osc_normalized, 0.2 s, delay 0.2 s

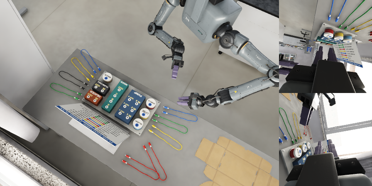R 404 204 1029, 71 70 0, 0 0 100, 20. L 444 340 939, 51 -64 -57, 78 63 0, 20. Base. Camera 1021 625 2249, -27 -33 -91, -83 56 4

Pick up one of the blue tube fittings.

[0.000, 0.000, -0.022, 0.000, 0.000, 0.000, 0.57, -0.002, -0.001, -0.023, 0.000, 0.000, 0.000, 0.56, 0.000, 0.000, 0.000]
